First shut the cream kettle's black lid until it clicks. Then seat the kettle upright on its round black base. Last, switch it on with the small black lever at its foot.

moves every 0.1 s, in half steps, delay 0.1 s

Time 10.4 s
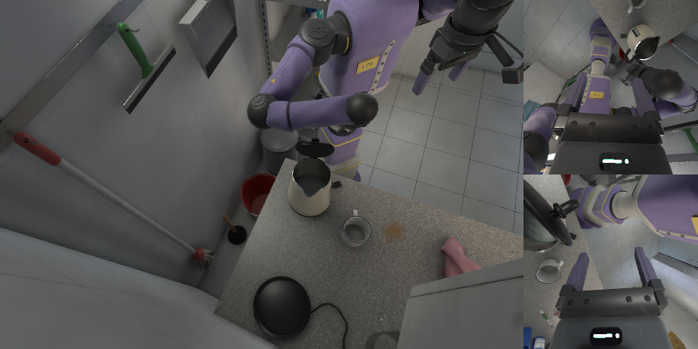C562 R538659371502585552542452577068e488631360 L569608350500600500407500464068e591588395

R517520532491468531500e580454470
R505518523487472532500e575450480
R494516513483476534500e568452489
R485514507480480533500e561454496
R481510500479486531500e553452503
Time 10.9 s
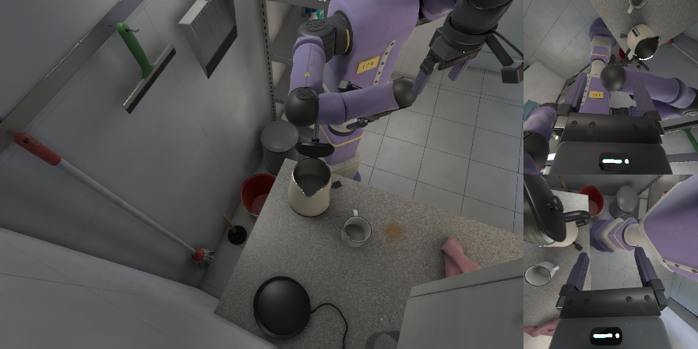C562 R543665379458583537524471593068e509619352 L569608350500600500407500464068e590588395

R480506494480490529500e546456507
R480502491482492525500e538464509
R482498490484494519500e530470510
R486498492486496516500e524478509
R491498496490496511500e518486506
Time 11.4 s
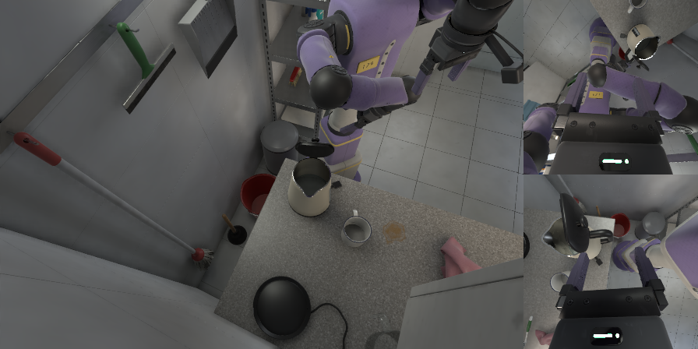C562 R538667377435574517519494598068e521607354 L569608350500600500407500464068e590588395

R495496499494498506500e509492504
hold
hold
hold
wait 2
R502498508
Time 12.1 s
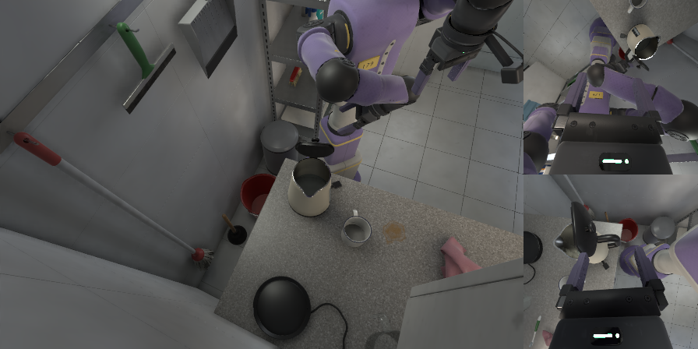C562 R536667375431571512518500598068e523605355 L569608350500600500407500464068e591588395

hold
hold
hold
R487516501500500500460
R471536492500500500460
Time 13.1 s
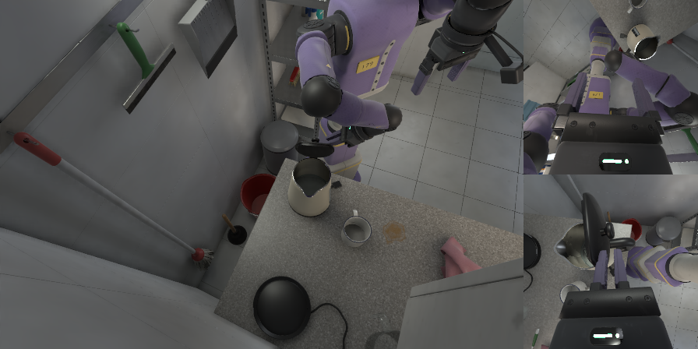C562 R527680364431571514518499598002e516613353 L569608350500600500407500464068e591588395

R490532438e490534495
R492538449e494538494
R494542459
R495540473e507536496
R498536485e504538495
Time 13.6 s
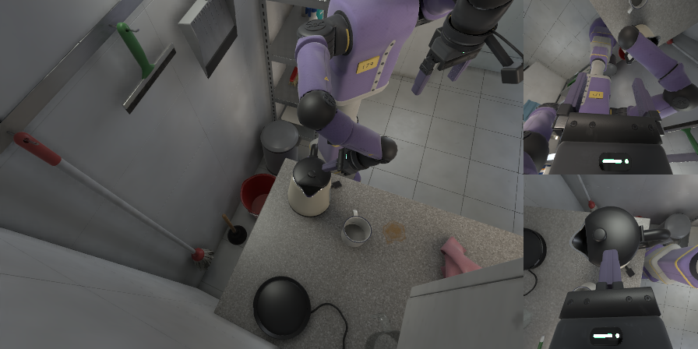C562 R524691349430570514518499598000e514621352 L569608350500600500407500464068e591588395

R501530495e504530500
R503522501e504522500
R502512503
hold
hold
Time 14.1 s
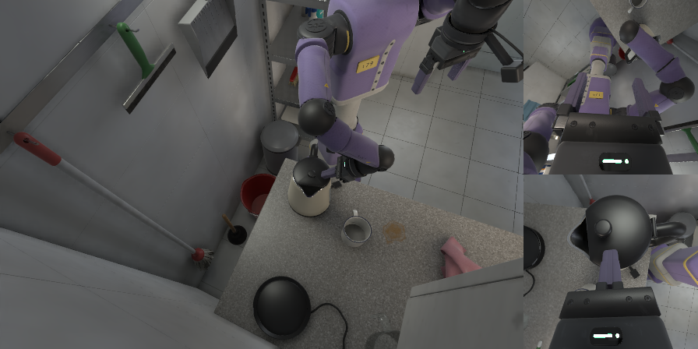C562 R524696347430570513518500598000e515628351 L569608350500600500407500464068e591588395

R502484503499500498540
R507462507499500498540
R527460528494506501540
R551476553487512506540
R563496569485516509540
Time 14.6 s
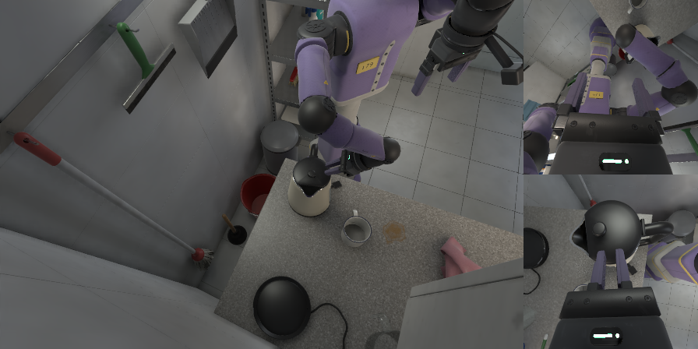C562 R528690351430570512521504598022e515624351 L569608349501600500407500464068e591588395

R560516576483518510539e572522503
R535538572481520511500
R507558566480520510500
R485568556482518509500
R472570550484516508500
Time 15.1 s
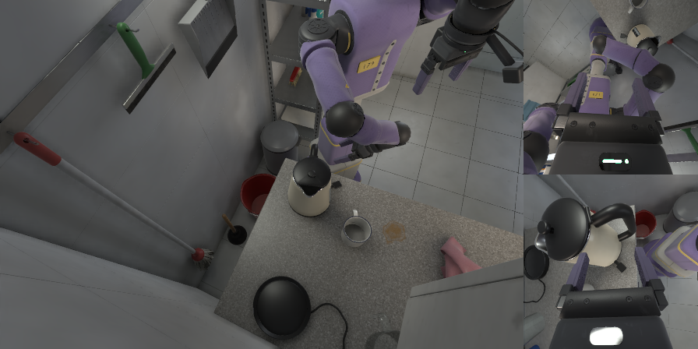C562 R537700369425565512535524591068e530632352 L569608350500600500407500464068e590588395

R469568545485514507500e496562512
R471562541488514507500e483568515
R480546533491510505500e483556515
R487528522492506502500e490532511
R496512512
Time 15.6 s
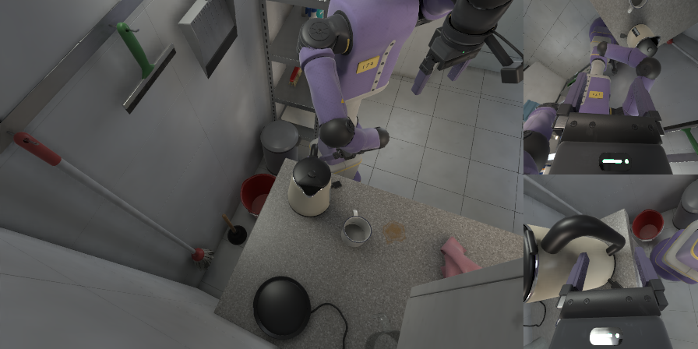C562 R529716379422561514544536582068e529649356 L569608350500600500407500464068e590588395

hold
hold
R501498502
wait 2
R487510506
R473522509e477520505
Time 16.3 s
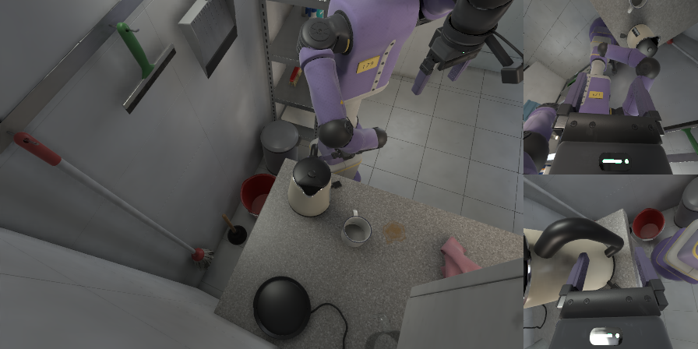C562 R529717380423562514544537582068e528650357 L569608350500600500407500464068e590588395

R462530511e466528509
R457532510e461528512
R466526509e467522511
R479516508e479514508
R491506505
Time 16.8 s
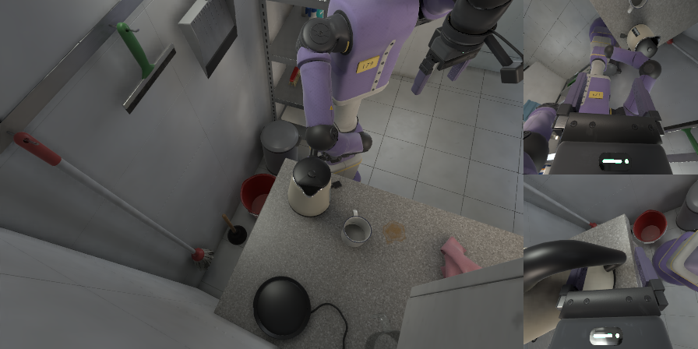C562 R519725382423562514544537582068e520657359 L569608350500600500407500464068e590588395

hold
R501500502500502500500
hold
R502498503500500500500
R502498503500498500460
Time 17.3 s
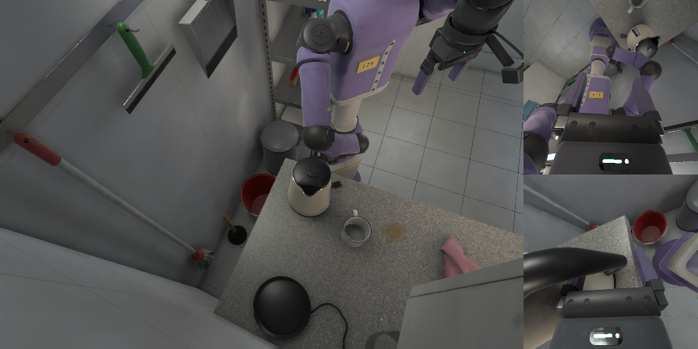C562 R518726382423562515545537581068e518658360 L569608350500600500407500464068e591588395

R502498503500500500460
R499498503500500500460
R499498503500500500460
R502498503498500501460
R501498502
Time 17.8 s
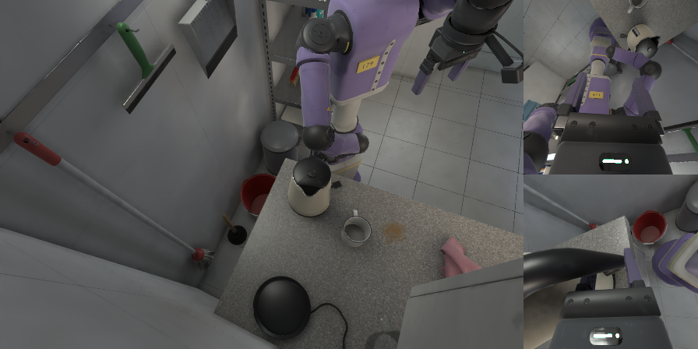C562 R518726382423562515545536582037e518658359 L569608350500600500407500464068e591588395

hold
hold
hold
hold
R502500499494500501500
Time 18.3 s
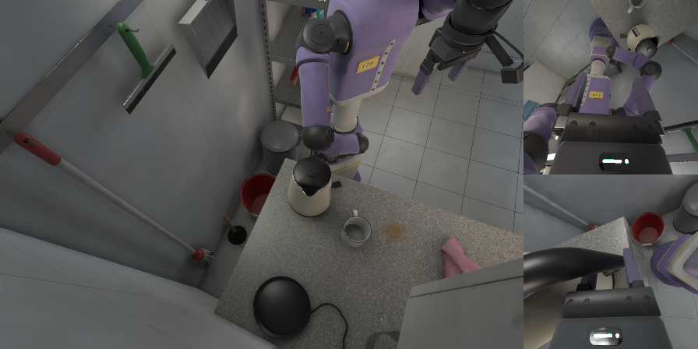C562 R518726382423562516545535582036e518658359 L569608350500600500407500464068e591588395

hold
hold
hold
R500480496
R498458489
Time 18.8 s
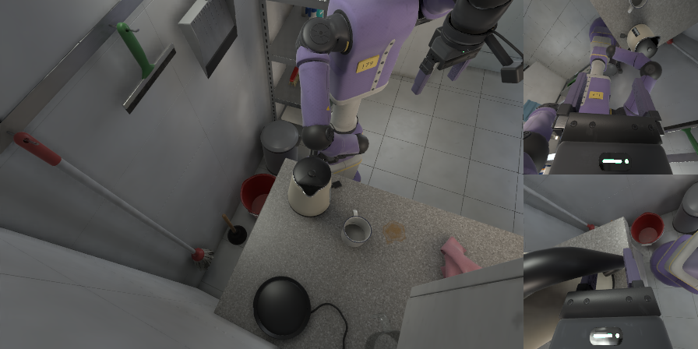C562 R518726382423562516545535582036e518658359 L569608350500600500407500464068e591588395

R492440479490496504500
R488428465488492503500
R476436442488484503500
R464454421489476505500
R459464410489474505500
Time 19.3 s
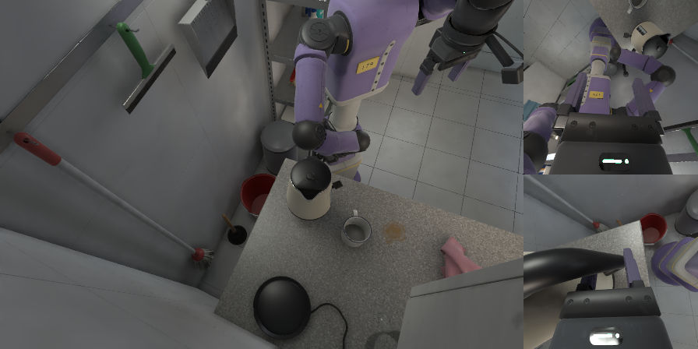C562 R514713373423563512540533586037e511647355 L569608350500600500407500464068e591587395

R460464405488474503500
R461464406487474501500
R461464409486474499500e456470508
R462460411486474499500e448480515
R460458412486474499500e450484519
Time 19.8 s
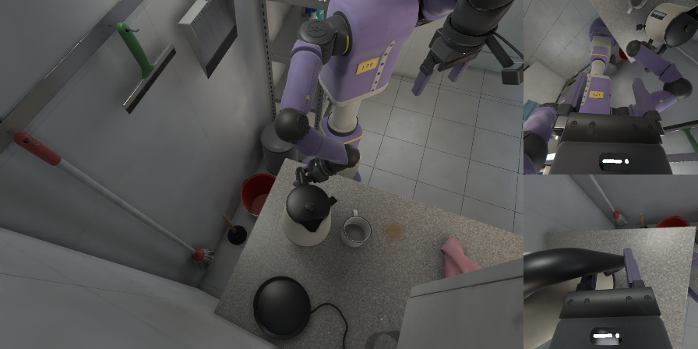C562 R502705347422562493517531593037e500636355 L569608349500600500407500464068e591588395

R459456410486476499500e458486519
R459454410485478498500e460488520
R458452413485478498500e463492520
R458450416485480498500e469494519
R456446417485480498500e478488514
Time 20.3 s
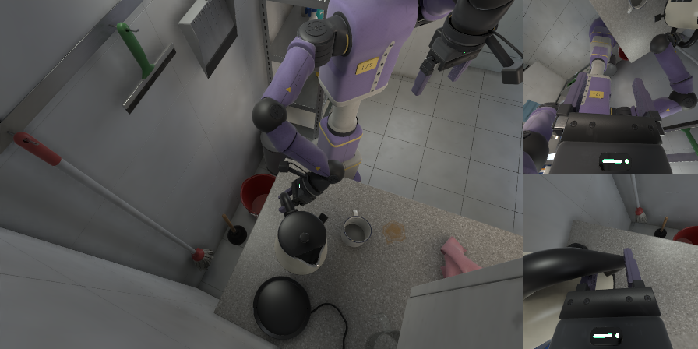C562 R489695323425562477496531595037e488632360 L569608349500600500407500464068e591588395

R457444418486480497500e485484509
R459444417485480495500e494488501
R459444417485478495500e499490498
R459444417485478495500e506492494
R461444421485480495500e514494492
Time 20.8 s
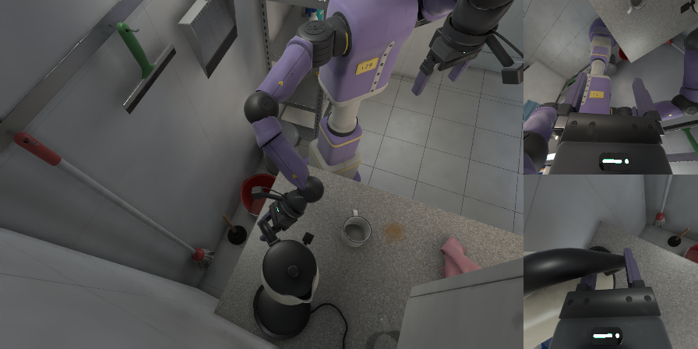C562 R476684299431563463479531593037e485628362 L569608349500600500407500464068e592587395

R465446428485482495500e522498486
R470452439485484495500e529502482
R481462458488486496500
R490470476488490496500
R498478489
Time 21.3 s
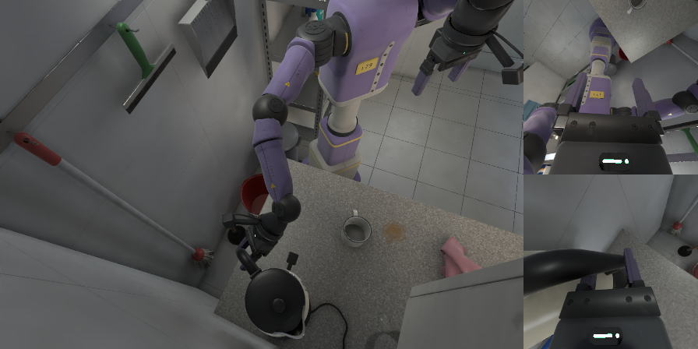C562 R466675280438563453465532588037e490628358 L569608349501600500407500464068e592587395

hold
hold
hold
R507494507 L505508511e480518491
R507502507e502524499 L505516511e480526491
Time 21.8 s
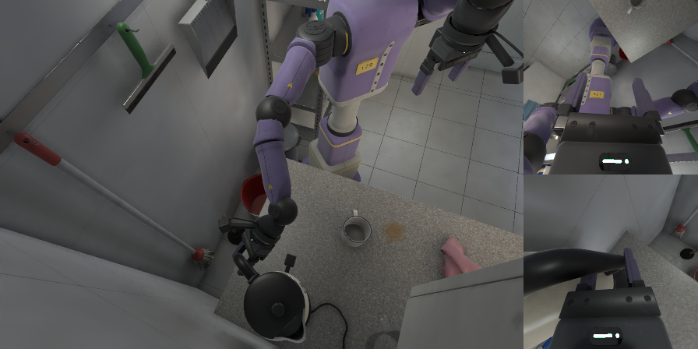C562 R465673278439562451463533587037e492628358 L569608349500600500407500464068e592587396

R504512507e500540500 L503528512e485536491
R502524508e500552500 L503538512e488546491
R504534507e502558499 L505548511e495550491
R505544509e503560498 L506556513e506550491
R507542507e503558498 L506554513e502550492
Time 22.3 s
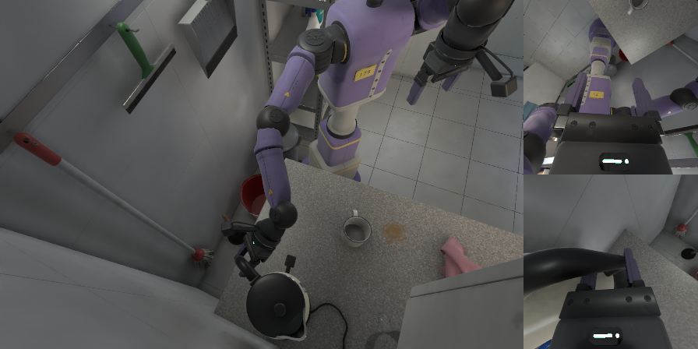C562 R465680278439562451463533587037e491639358 L569614349500600500407500464068e593595395

R507532507e503552498 L505546511e489552490
R505528509489500490500e502548499 L505542511e487550489
R505530509487500489500e502548499 L503542512e487550489
R505532509e505550497 L502542511e487550489
R505528509490500492500e507546496 L504540510e487548489
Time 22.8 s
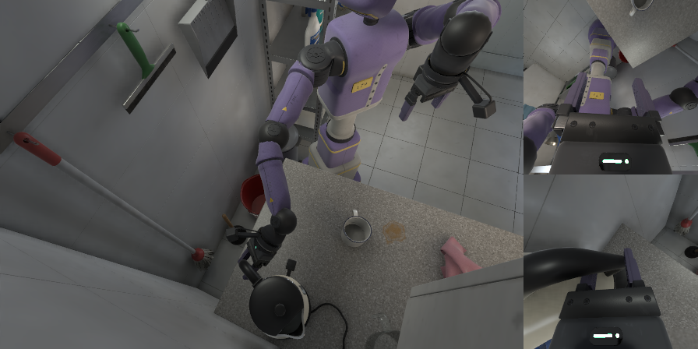C562 R465694278439562450464535586037e490653359 L569629349501600500407500464068e596606395

R505524509490500492500e507542496 L505538509e485546491
R506524506488500491500e507544496 L505540511e488546491
R505526509e509546495 L503540512e488548491
R505526509e509546495 L504538510e485548491
R505526509e509544495 L504538510e487548489
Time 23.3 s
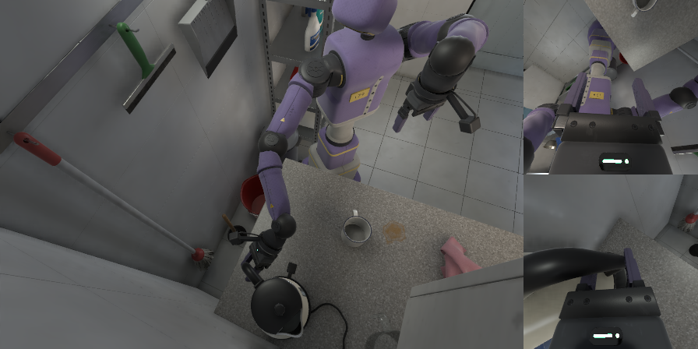C562 R465704278440562449465536586037e489665359 L569639349500600500407500464068e596616394

R504528507e509544495 L504540510e489548490
R504526507e509546495 L504538510e489546490
R505522509e509544495 L505534511e488544491
R505512509489498493500e504540495 L505526511e477542493
R504500507e506528494 L504514510e473532493
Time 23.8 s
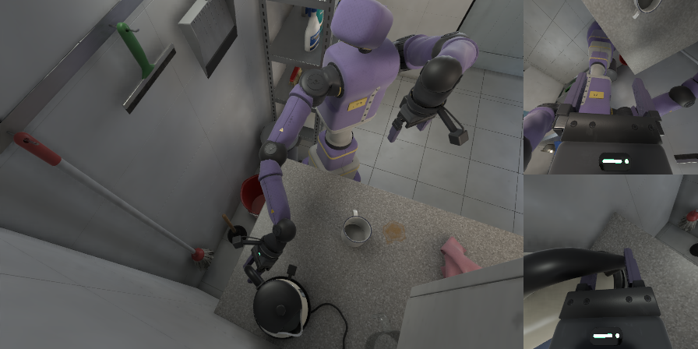C562 R465715278440562450465536586037e488677359 L569649349500600500407500464068e598627393

Re515514491 L502504511e478518495
R505490509490500492500 Le484510493
hold
R506492506
hold
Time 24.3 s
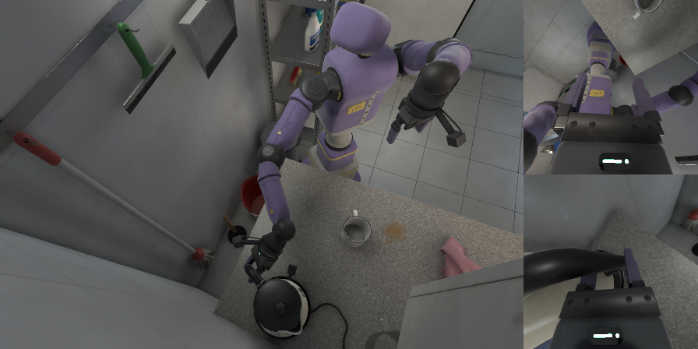C562 R465716278441562448464537586037e486680360 L569651350500600500407500464068e596630393

R506498506
R505508509
R506514510
R506512510
R507508507
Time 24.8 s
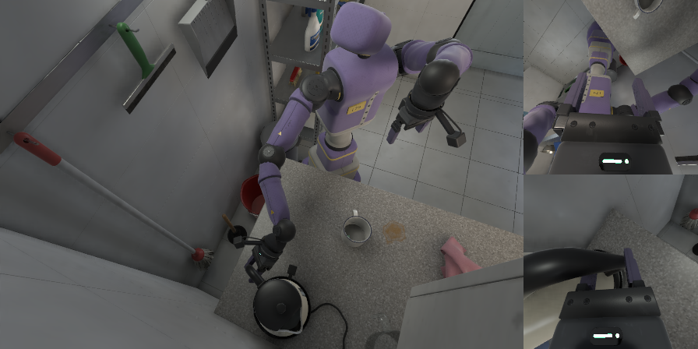C562 R465719279440562448464537586037e487682360 L569651349500600500407500464068e596630393

R506506506490500495500
R506500506 L504504510
R504494507
R503494505
hold
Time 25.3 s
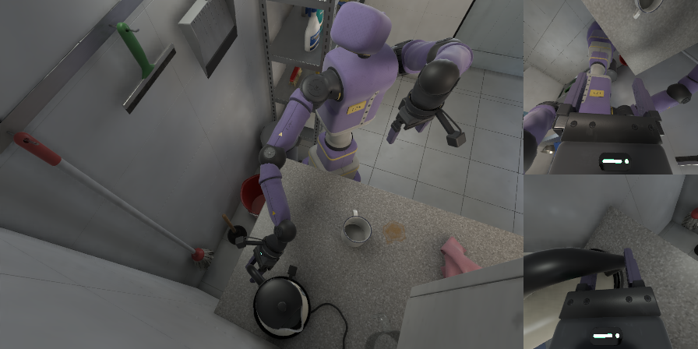C562 R465722279440561448464538585037e487683360 L569651350500600500407500464068e596630393

R505494504494500494531
R502500503503500501500
hold
hold
hold
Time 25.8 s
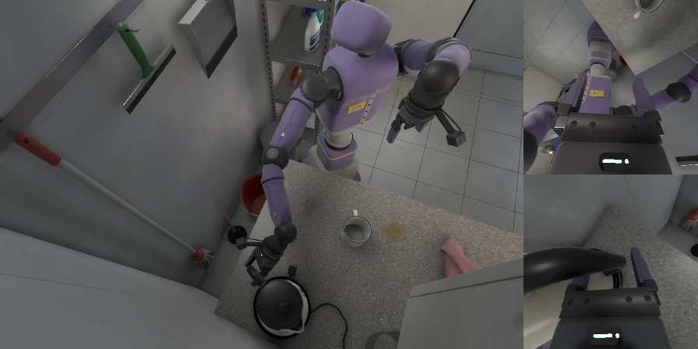C562 R465722279440561449464536586064e489683359 L569651350500600500407500464068e596630393

hold
hold
R509492511
R515484517
R524474523
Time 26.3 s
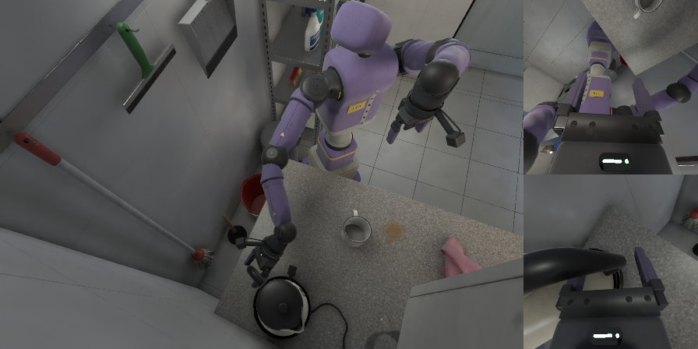C562 R466722279440561448464537586068e488683360 L569651350500600500407500464068e595630393

R530466531
R528468530
R521476522
R513486513
R507494507
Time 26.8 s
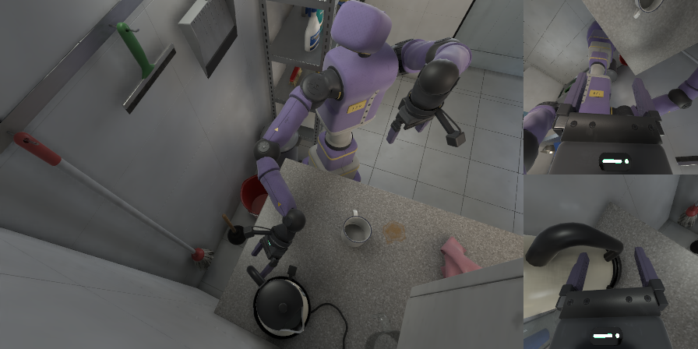C562 R472715285440561448464537586068e482681363 L569651350500600500407500464068e595630393

hold
hold
R503498505500500500460
R519504505504496502460
R539510507509492506460
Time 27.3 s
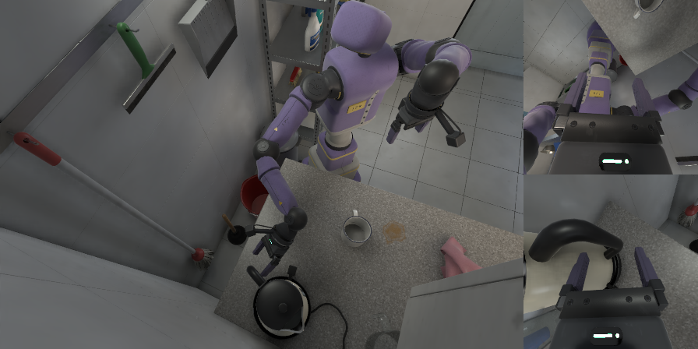C562 R473715286440561448464537586068e482680363 L569651350500600500407500464068e595630393

R560518510515488509460
R577524511521486511460
R583526510523484511466
R581530509523482511500
R556542503521484511500
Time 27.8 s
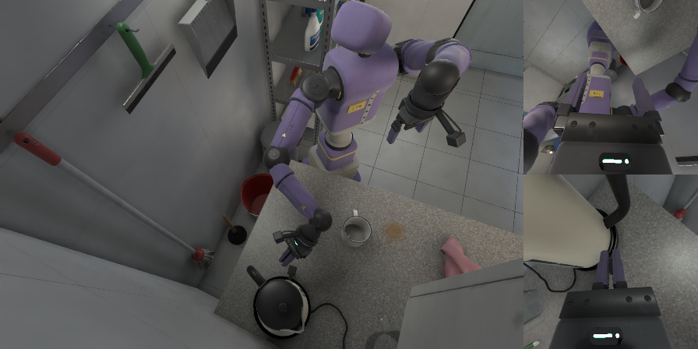C562 R492721287441564452450517585000e490684359 L569651350500600500407500464068e595630393

R527550495520486509500
R509548492517488508500
R501540495510492505500
R499530498504496502500
R501522502
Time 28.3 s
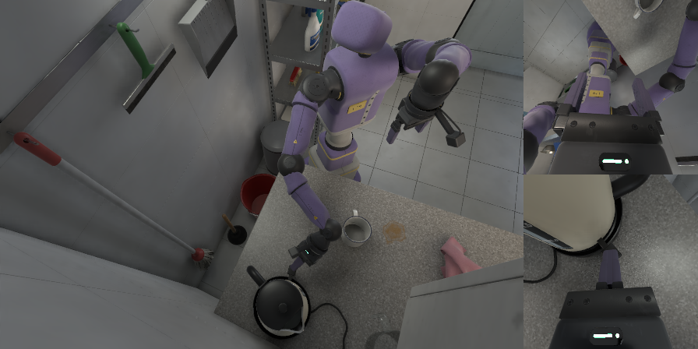C562 R498734285440567455440500580000e500689355 L569651350500600500407500464068e595630393

R501518506
R501514506
R500508504
hold
hold
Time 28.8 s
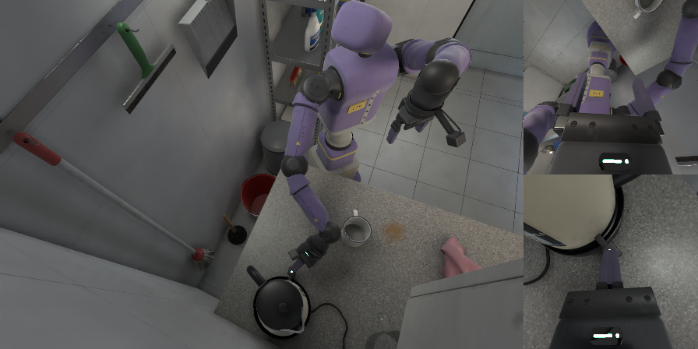C562 R498739285441567455440500580000e503691355 L569651350500600500407500464068e595630393

hold
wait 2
R501496509
R501494509
hold
hold
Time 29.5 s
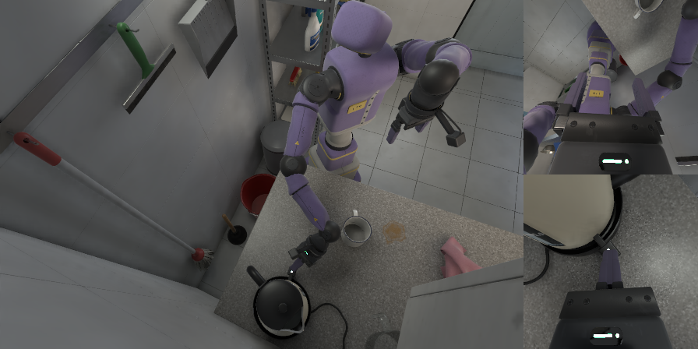C562 R498739285441567455440501580000e502691356 L569651350500600500407500464068e595630393

R503470512500500500540
R509440523500500500540
R520426540500500500540
R532422553500500500540
R539428560500500500540e479470501
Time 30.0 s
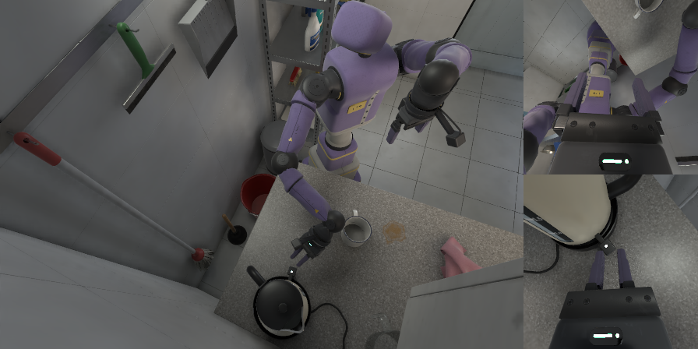C562 R501726291441567455440501580026e496687357 L569651350500600500407500464068e595630393

R538438559500500500535e488478500
R530454545e497490499
R520470530e504492495
R510484517
R502494508
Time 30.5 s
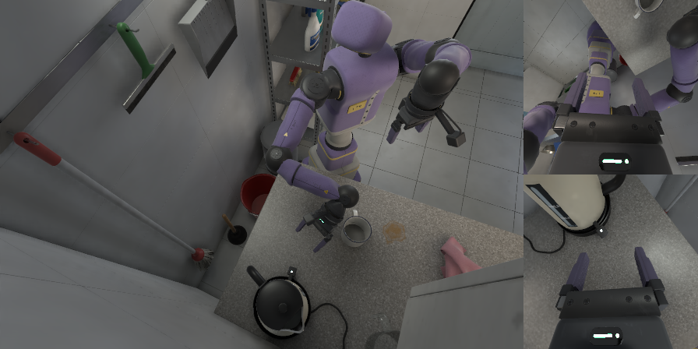C562 R509714302441567454439501579068e491682357 L569651350500600500407500464068e595630393

hold
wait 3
R502498503
R504500502
hold
hold
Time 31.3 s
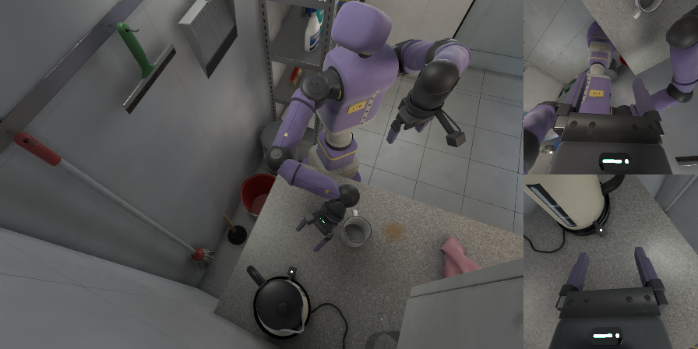C562 R509714302441567455440501580068e492682357 L569651350500600500407500464068e595630393

hold
hold
hold
hold
hold
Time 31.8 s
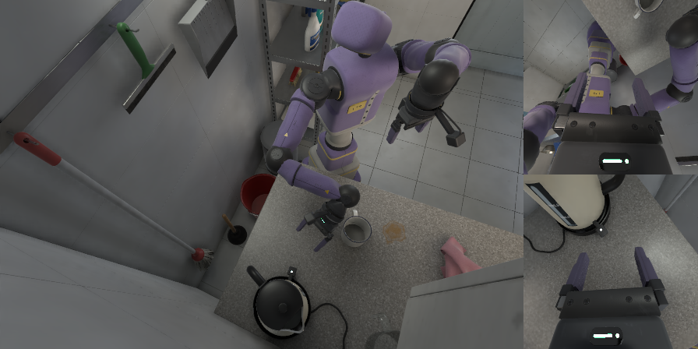C562 R509714302441567455440501580068e492682357 L569651350500600500407500464068e595630393

hold
hold
hold
hold
hold
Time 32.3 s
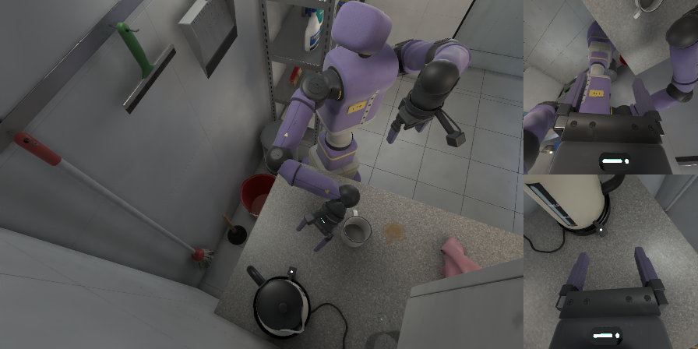C562 R509714302441567455440501580068e492682357 L569651350500600500407500464068e595630393

done
